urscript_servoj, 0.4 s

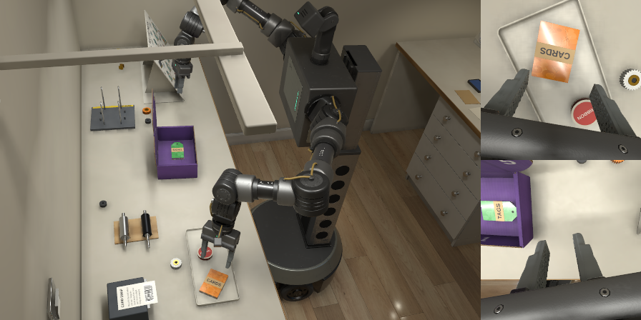R joints 122 29 -120 104 -61 18 -29, 559 -210 201, 14 11 -98, 24 -97 -7, 31. L joints 109 69 -118 99 -79 -11 -2, 478 577 92, 14 24 -96, 86 -51 0, 76. Torso joints 704. Base. Camera 611 1418 1341, -15 -71 -69, -99 14 7
servoj([2.1228, 0.5086, -2.0986, 1.8085, -1.0727, 0.3055, -0.5102]) # right
rq_move(184) # right
servoj([1.9066, 1.1984, -2.0570, 1.7303, -1.3755, -0.1876, -0.0297]) # left
rq_move(79) # left
set_torso([0.704])
set_base([0.000, 0.000, 0.0000])

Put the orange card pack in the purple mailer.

servoj([2.1214, 0.5116, -2.0996, 1.8106, -1.0712, 0.3029, -0.5112]) # right
servoj([1.7860, 1.1998, -2.0960, 1.5759, -1.2001, -0.2004, -0.1751]) # left
set_base([0.000, 0.000, 0.0002])
